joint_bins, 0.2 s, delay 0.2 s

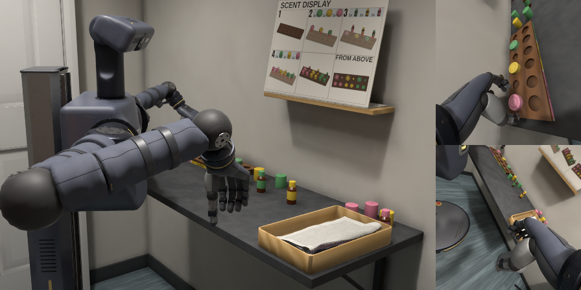R joints 83 105 -64 131 128 -75 -39, 304 -323 973, 0 0 -100, 39 92 0, 62, tips 15 9 125, 21 85 125, 4 85 126, -13 86 122, -27 88 109. L joints 123 107 -101 55 107 -86 -86, 284 766 888, 12 18 -98, -85 53 -1, 63, tips 15 -8 125, 24 -86 125, 7 -86 125, -10 -40 66, -21 -39 60. Torso joints 572. Base. Camera 217 -1249 1342, 8 97 -24, 100 -8 1

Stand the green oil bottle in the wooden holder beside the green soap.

128 128 128 128 128 128 128 165 128 128 128 128 128 128 128 128 128 128 128 128 128 128 128 126 136 131 149 125 133 143 163 128 126 128 128 129 128 128 129 128 128 128 128 128 128 128 128 128 128 128
